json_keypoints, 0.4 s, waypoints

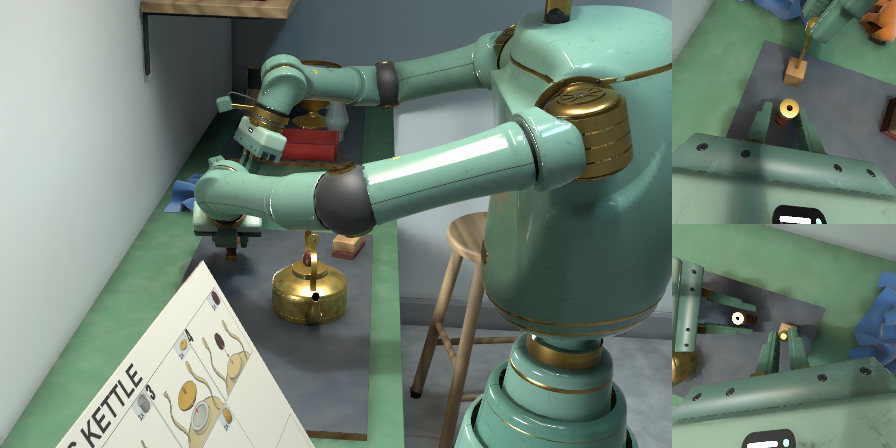R 585 -146 116, 35 20 -92, 50 -87 0, 14. L 589 -63 49, 7 -69 -72, -100 -9 -1, 33. Base. Camera 360 1313 681, 3 -92 -39, -100 -5 4
{"right": {"points": [543.0, -169.7, 226.2, 576.4, -131.0, 116.3, 593.2, -160.3, 116.3]}, "left": {"points": [580.7, 20.2, 135.7, 562.5, -65.3, 49.3, 615.5, -60.3, 49.6]}, "base": [0.0, 0.0, 0.000]}

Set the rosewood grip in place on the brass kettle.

{"right": {"points": [542.9, -169.6, 226.3, 579.8, -136.9, 116.5, 589.8, -154.3, 116.5]}, "left": {"points": [580.2, 20.2, 136.1, 578.5, -63.8, 49.8, 598.7, -61.9, 49.9]}, "base": [0.1, -0.1, 0.000]}
